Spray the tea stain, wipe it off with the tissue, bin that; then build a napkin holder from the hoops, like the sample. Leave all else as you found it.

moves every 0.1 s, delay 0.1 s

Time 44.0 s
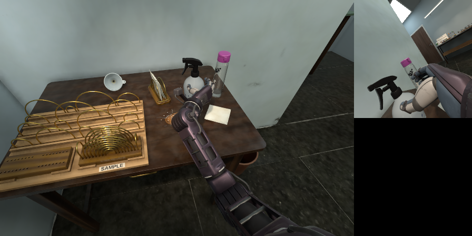C545 R523592386479518596594478525056t512506605i518574606m504576605r489575603l477576591e543619287 E488546

R508503497493487487500t500503500i500499500m500499500l500499500
R508503498493487487500t500493500i500503500
R508503498493487487500
R508503498493487488500t500492500
R508503498493487488500
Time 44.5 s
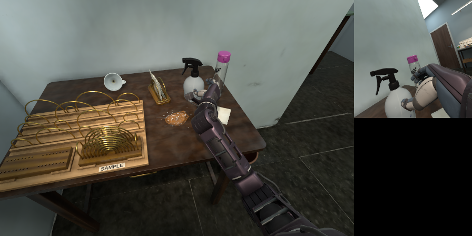C545 R527594385464536586579462548051t513509605i518572606m504573605r489574603l477575592e561617286 E488546

R508503498493487487500
R507503498492487487500
R507503498492487488500
R507503498493487488500e533472504
R508503498493487487500
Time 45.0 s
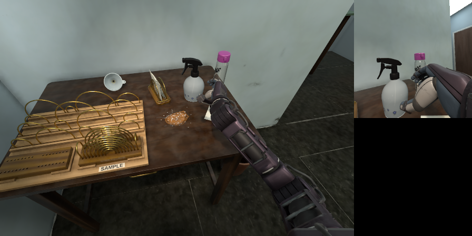C545 R530597384456555571556455570054t513506605i518573606m504573605r489574603l477575591e578607287 E488546

R508503499493487487500
R507504499493487488500
R507504498492487488500
R507503498492487487500
R507503498493487487500
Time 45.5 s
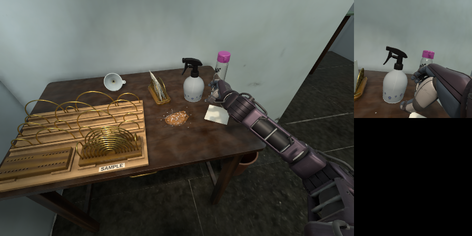C545 R534600383456573552527455585054t513506605i518573606m504573605r489574603l477575591e591593290 E488546

R507503498493487488500
R507503499492487488500
R506503499492487487500
R506504498493487487500
R506504498493487488500
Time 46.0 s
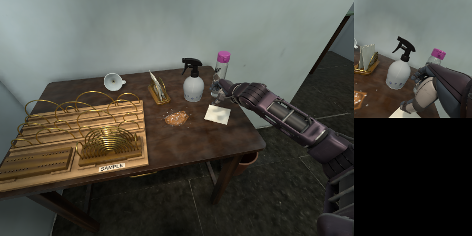C545 R538603382465588532497464593054t513506605i518573606m504573605r489574603l477575591e596580293 E488546

R506504498493487488500
R506503498493487487500
R505504498493487487500
R505504498492487487500
R505505498492486487500
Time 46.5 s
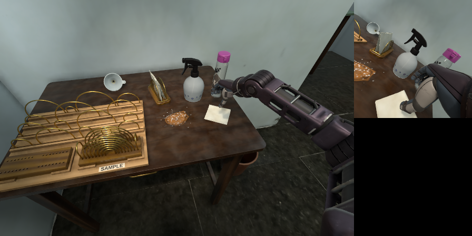C545 R543605380480597515470480593054t513506605i518573606m504573605r489574603l477575591e595574296 E488546

R505504499493486487500
R504506499494487488500
R503510499496492492500
R502514498498496496500
R501512498
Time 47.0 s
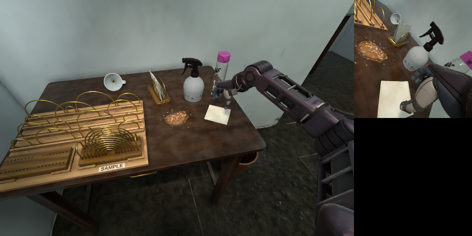C545 R546609379498600501448499585054t513506605i518573606m504573605r489574603l477575591e590572301 E488546

R500507499
R499503499
hold
hold
hold
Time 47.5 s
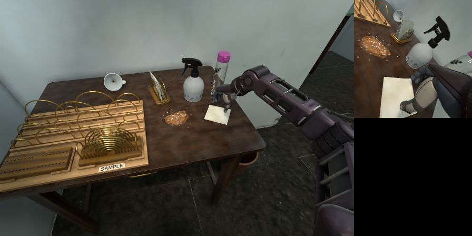C545 R546613379499600500447500585054t513506605i518573606m504573605r489574603l477575591e590574301 E488546

R499504498
R498512497
R497518497
R497521496
R497517497
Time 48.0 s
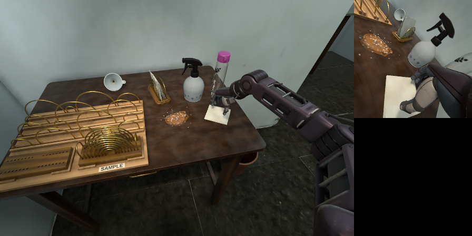C545 R546617379499600500447500585054t513506605i518573606m504573605r489574603l477575591e590576301 E488546

R498510498
R499504499
R499502499
R499502499
R499503499
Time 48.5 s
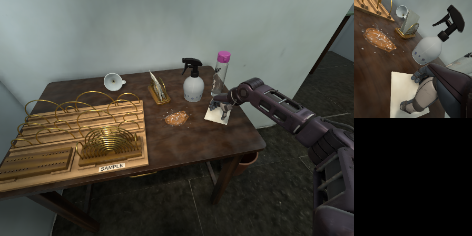C545 R545623378499600500447499585054t513506605i518573606m504573605r489574603l477575591e590578300 E488546

Rt500505500i500496500m500495500r500496500l500494500
hold
Rm500495500r500496500l500495500
Rt500505500i500496500m500495500r500495500l500495500
Rt500505500i500496500m500495500r500495500l500494500
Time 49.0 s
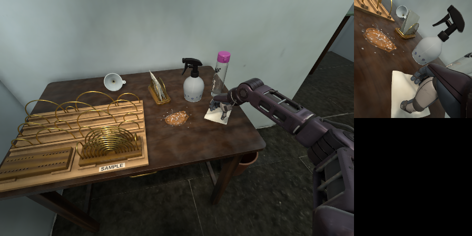C545 R545623378499600501447499585049t512508604i518570606m504569605r489570603l477569592e590578300 E488546

Rt501500500i500496500m500495500r500495500
Rt500499500i500495500m500495500r500495500l500495500
Ri500495500m500495500r500494500l500495500
Ri500495500m500495500r500494500l500495500
Ri500494500m500495500r500494500l500495500
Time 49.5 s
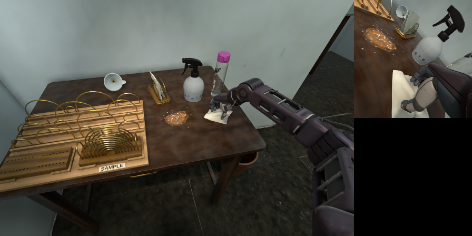C545 R545623378499600501447499585043t512508604i517565606m504563605r489563603l477561592e590578300 E488546

R500503499499500499500i500494500m500495500r500494500l500495500
Ri500494500m500495500r500494500l500495500
Ri500494500m500495500r500494499l500495500
Ri500494500m500495500r500494499l500495500
Ri500493500m500495500r500494500l500495500
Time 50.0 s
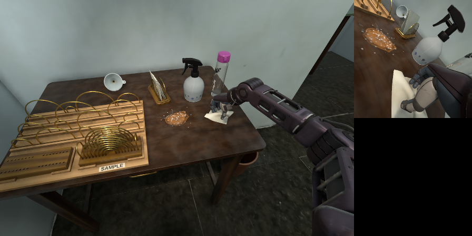C545 R545623378499600500447499585036t512508604i517558606m504556605r489554602l477554592e589578300 E488546

Ri500493499m500495500l500495500
Ri500493499m500495500r500495500l500495500
Ri500493500m500495500r500494500l500495500
Rm500495500r500494500l500495500
Ri500495500m500496500r500495500l500495500
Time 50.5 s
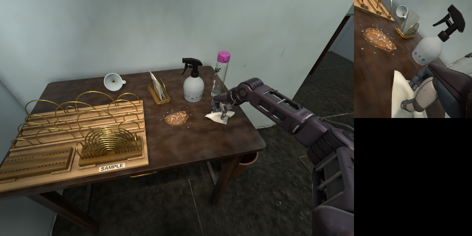C545 R545623378499600500447499585028t512508604i517549605m504548605r489546602l477546592e589578300 E488546

R500503498i500493499m500495500r500494500l500495500
Ri500493499m500495500
Rm500495500
Ri500495499m500496500
Rt501521498i500494498m500498499
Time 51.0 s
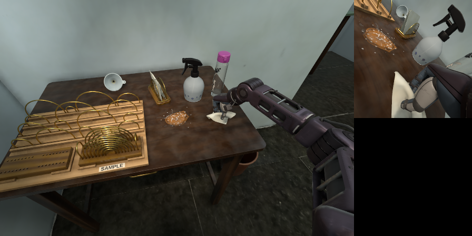C545 R545623378500600500447500585020t512508604i517541605m504541605r489538603l477540592e590578300 E488546

Rt503535492i499488494m500495497
Rt505545484i498483490m501492495
Rt504535485i498485491m501491496
R499502500
Rt504533484
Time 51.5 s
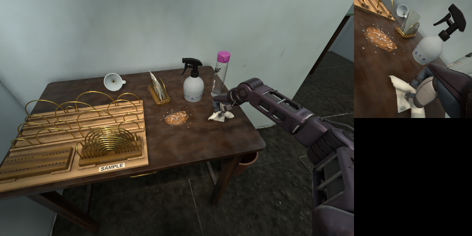C545 R545623378500600500447500585000t512525603i517536603m503537604r489538603l477540592e589578300 E488546

Rt505534483
hold
hold
Rt505534483
hold
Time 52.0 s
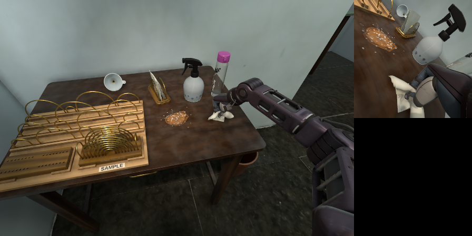C545 R545623378500600500447500585000t513525604i517537604m503537604r489538603l477540592e589578301 E488546

hold
R499492499
R497481499
R483475496499500499500
R467477491497500498500
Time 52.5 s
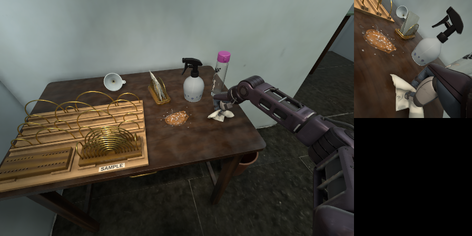C545 R545620378500600500447500585000t513525604i517537604m503537605r489538603l477540592e590577300 E488546

R453485489496500498500
R447494491495500497500
R444499501494500497500
R444499512494500496500
R447499522495500496500
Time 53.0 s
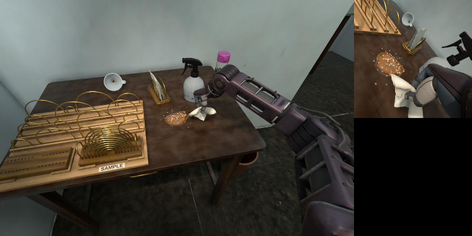C545 R522614375504600492447509584000t513526604i517537604m503537605r489538603l477540592e577576309 E488546

R452500526496500497500
R468506520497500498500
R485512510t504534483
R496511503
R499507500
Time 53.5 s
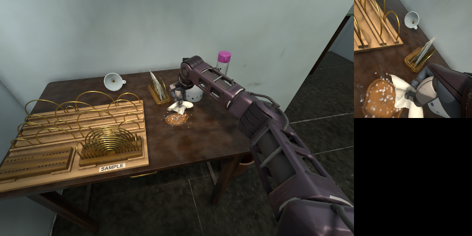C545 R503616384509598485448518583000t513526604i517537604m503537605r489538603l477540592e552573318 E488546

hold
hold
hold
hold
R500504499
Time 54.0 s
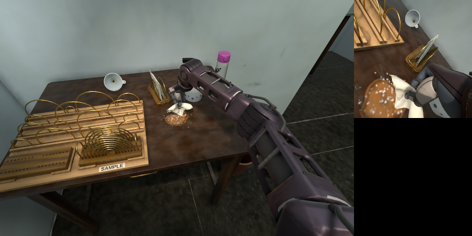C545 R503618384509599485448517584000t513526604i517537604m503537605r489538603l477540592e552574318 E488546

R500512499
R500515499
R500511498
R500506498
R499503499
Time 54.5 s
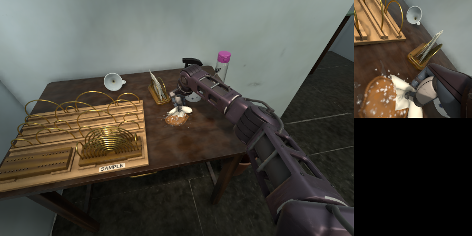C545 R503623384509598485448517583000t513526604i517537604m503537605r489538603l477540592e551577317 E488546

R503503494
R509503483m501491495
R516503475
R518503471
R517503472
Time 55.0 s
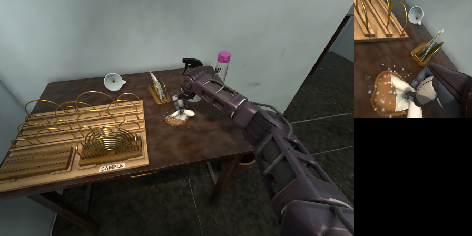C545 R506623379509599486448516584000t513526604i517537604m504537604r489538603l477540592e559579316 E488546

R515503475
R507504487
R496504506
R487503520
R482503526
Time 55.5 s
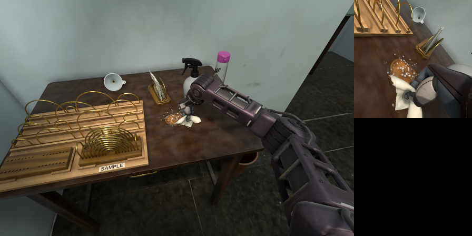C545 R511623372509599486448517584000t513525604i517537604m504536604r489538603l477540592e567581313 E488546

R480503524
R478503519
R477503508
R477503494
R485503481
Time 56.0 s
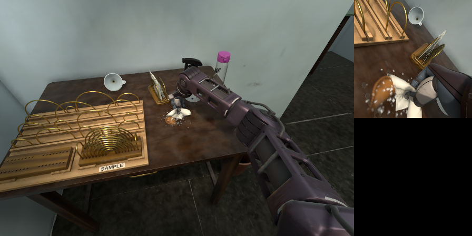C545 R501623382509599485448517584000t513525604i517537604m504536604r489538603l477540592e551578317 E488546

R499503474
R511503472
R517503471
R517503471
R516503470
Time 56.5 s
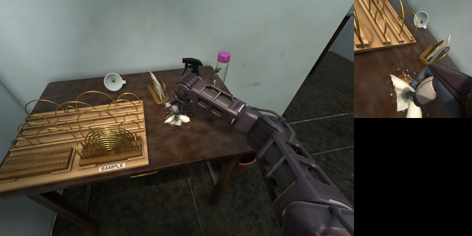C545 R501623371508599486448516584000t513526604i517537604m504536604r489538603l477540592e561582314 E488546

R506503472
R491503476
R480504486
R476504501
R477503515
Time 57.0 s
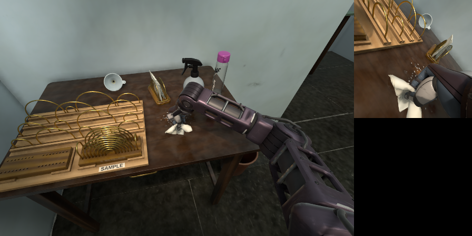C545 R501623360509599486448516584000t513525604i517537604m504536604r489538603l477540592e566584311 E488546

R479503523
R481503526
R483503526
R481503521
R477503511
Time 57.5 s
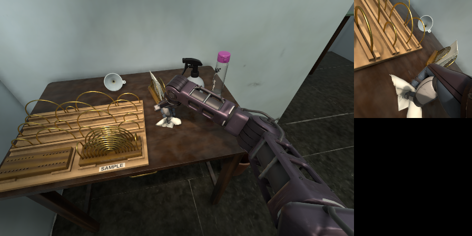C545 R491623370509598485448517583000t513525604i517537604m504536604r489538603l477540592e552582316 E488546

R479503503
R488503500
R496503499
hold
hold
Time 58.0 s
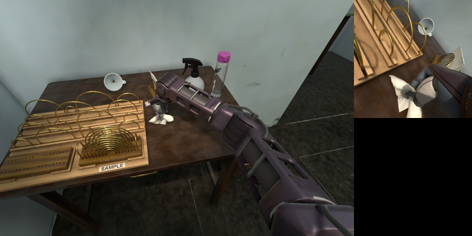C545 R484623373509599485448517584000t513525604i517537604m504536604r489538603l477540592e544581317 E488546

R498493499e501493503
R500483498e507484505
R507472493502503500500i497482489e520478505
R516468485504507501500e533476503
R525471477505511502500e545474499
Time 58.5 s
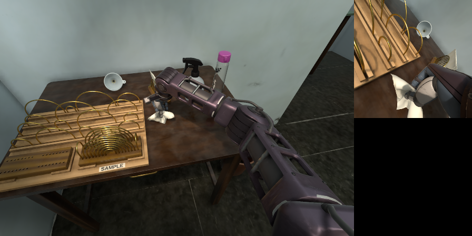C545 R485617372509599486449516584000t513526604i517537604m504537605r489538603l477540592e548576318 E488546

R533477471506513502500e552471494
R536480467506515503500e551469490
R536481467506515503500e545471487
R530484472505513502500e536475487
R523488479504510501500e526480489
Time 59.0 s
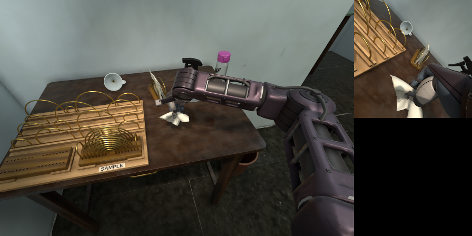C545 R501605358502600496469504595000t513526604i518537604m504537605r489538603l477540592e572561315 E488546

R514492487502506501500e515484493
R507495493501503500500e508490496
R502498497e503495499
hold
R499500499499500500500
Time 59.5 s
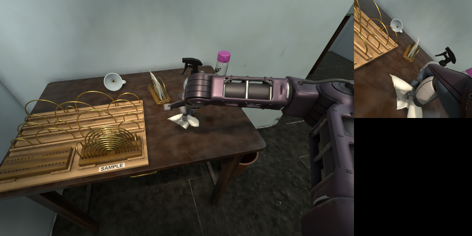C545 R508602353500600500479500598000t513526604i518537604m504537605r489538603l477540592e579554312 E488546

hold
hold
hold
hold
B500498502
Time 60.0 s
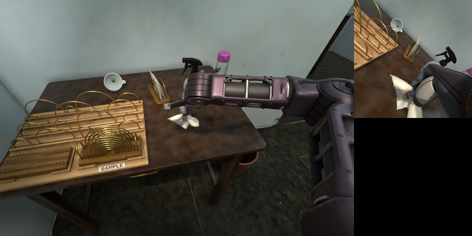C545 R508602352500600500479500598000t513526604i518537604m504537605r489538603l477540592e579554312 E488546

B499491507
B499482514
B499473521
B499465527
B499457533
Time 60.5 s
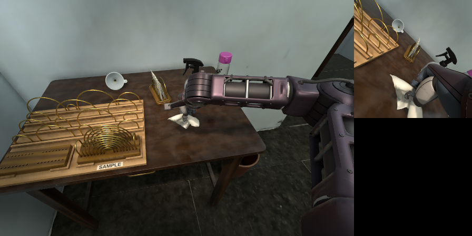C545 R508602353500600500479500598000t513526604i518537604m504537605r489538603l477540592e580554312 E488546

B499450539
B498444544
B498440547
B499438548
B500436550
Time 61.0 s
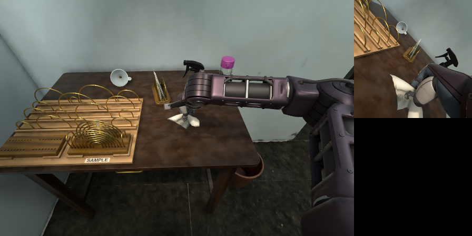C545 R508602353500600500479500598000t513526604i518537604m504537605r489538603l477540592e579554312 E488546

R499500500 B499435551
B499436550
B499439548
B499443545
B499449540
